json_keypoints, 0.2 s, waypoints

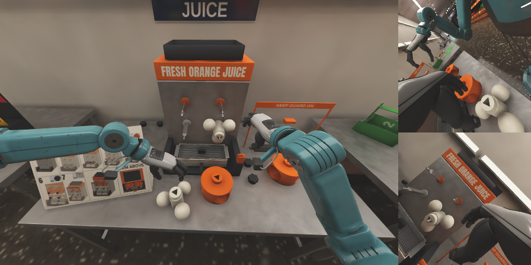R 532 -158 291, 53 1 -85, 83 21 52, 63, tips 15 8 124, 24 85 125, 6 86 125. L 428 119 173, 9 -7 -99, -4 100 -7, 62, tips 15 -8 125, 24 -85 125, 6 -85 125. Base. Head 3 39. Camera 165 4 593, 77 4 -63, 5 -100 0
{"right": {"points": [468.1, -159.8, 392.8, 497.9, -166.6, 269.6, 566.1, -149.5, 312.8], "thumb": [14.9, 8.2, 124.0], "index": [24.3, 85.4, 125.3], "middle": [6.3, 85.9, 124.9]}, "left": {"points": [417.1, 127.2, 292.2, 425.8, 160.2, 170.0, 429.4, 78.1, 175.9], "thumb": [15.2, -7.7, 124.6], "index": [23.9, -85.0, 125.2], "middle": [6.3, -85.3, 125.2]}, "base": [0.0, 0.0, 0.000], "head": [0.048, 0.687]}

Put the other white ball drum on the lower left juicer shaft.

{"right": {"points": [467.8, -203.5, 416.4, 488.8, -205.6, 291.3, 557.3, -180.0, 329.6], "thumb": [15.0, 7.6, 124.0], "index": [24.3, 86.0, 125.3], "middle": [6.3, 85.8, 124.9]}, "left": {"points": [414.0, 117.1, 274.0, 423.3, 153.9, 152.9, 414.8, 72.1, 155.4], "thumb": [15.3, -7.8, 124.6], "middle": [6.2, -85.0, 125.3]}, "base": [0.1, 0.1, 0.000], "head": [0.046, 0.687]}
